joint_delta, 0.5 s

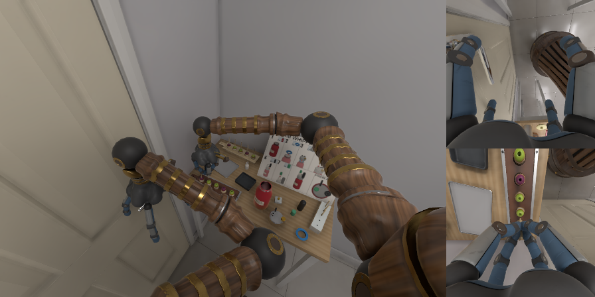R joints 27 84 -100 94 83 -81 -26, 685 -43 126, -1 0 -100, -9 100 0, 0, tips 0 -7 179, 9 0 178, 0 11 179, -9 1 178. L joints 105 -63 -99 137 -76 -115 33, 471 160 221, 0 0 -100, 0 -100 0, 195, tips 0 110 179, 110 0 179, 0 -110 179, -110 0 179. Torso joints 411. Base. Camera 119 -18 811, 72 -14 -68, -19 -98 0

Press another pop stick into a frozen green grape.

R502490485495491520496500t501516490i473501480m503472481r520501487 L500500501500501500500500 B500500500
